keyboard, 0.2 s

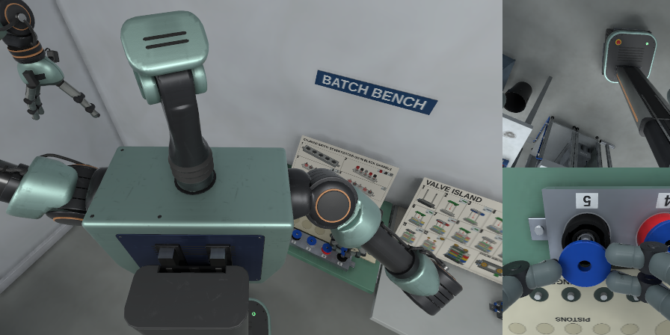R 383 1028 466, 2 100 1, -91 1 42, 31, tips 0 -26 130, 12 21 131, -12 22 131. L -481 436 575, 0 100 0, 100 0 0, 126, tips 0 75 145, 12 -74 147, -12 -74 147. Base. Camera 1882, 1 75 66, 100 -1 0

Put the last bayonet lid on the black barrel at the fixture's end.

R> a2 f4 s5 i3 l2 x15
